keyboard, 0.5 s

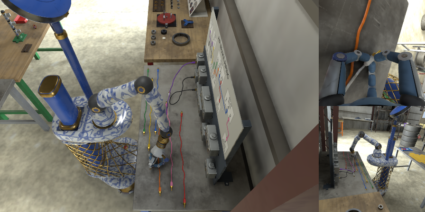R -82 1293 483, -36 76 -54, -93 -33 15, 13, tips 0 -14 132, 13 7 130, -12 7 132. Base. Camera 1305, -2 81 59, 100 3 0

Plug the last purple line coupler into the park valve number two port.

> a1 f3 z7 thumb 0 -7 1 index 2 1 -1 middle -7 7 3
